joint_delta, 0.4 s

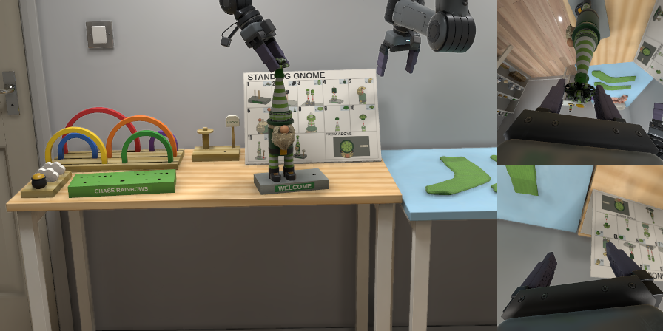R joints -21 -8 4 126 47 -85 -56, 336 -301 273, 31 0 -95, -1 100 0, 94. L joints 66 56 -97 127 -64 6 19, 220 145 342, -42 -39 -82, 67 -74 0, 55. Torso joints 787. Base. Camera -1465 908 614, 89 -35 -29, -38 -93 -3

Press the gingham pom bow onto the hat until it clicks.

R499503499502501498502500 L489495493490506485491490 T499 B500500500
